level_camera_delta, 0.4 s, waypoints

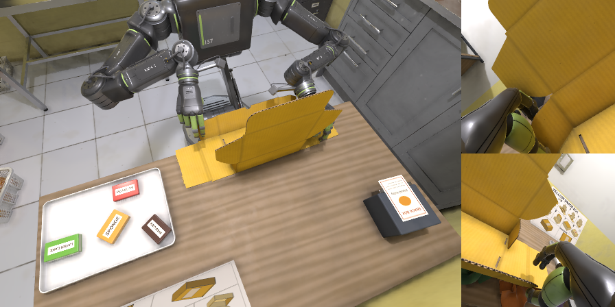R -96 564 385, 4 95 -32, 11 -32 -94, 42, tips 15 18 124, 24 75 125, 6 76 125, -10 40 67, -22 39 60. L 282 576 357, 23 79 -57, -29 61 73, 40, tips 12 10 123, 18 -35 106, 4 -55 125, -10 -40 66, -21 -39 60. Base. Camera 1447, 1 89 46, 100 -1 0

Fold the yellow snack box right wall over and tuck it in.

R534490456504502501501t500500500i499500500m500499500r500500500l500500500 L503516497498499498501t504502500i499502498m500500500r500500501l500500500 B500500500
